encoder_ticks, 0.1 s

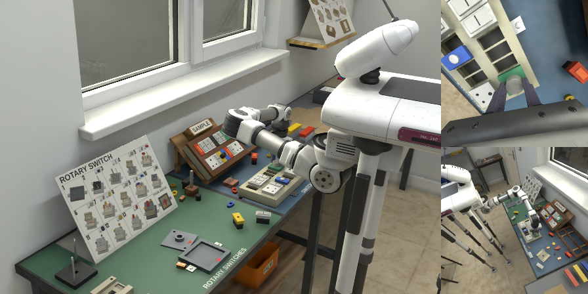R joints 3 101 100 98 81 79 10, 570 -411 72, 1 0 -100, 94 -33 1, 33. Torso joints 664. Base. Camera -73 1303 971, 43 -80 -42, -88 -48 3
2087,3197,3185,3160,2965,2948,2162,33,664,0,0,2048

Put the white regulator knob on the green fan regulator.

2089,3200,3182,3158,2960,2953,2163,0,664,0,0,2048
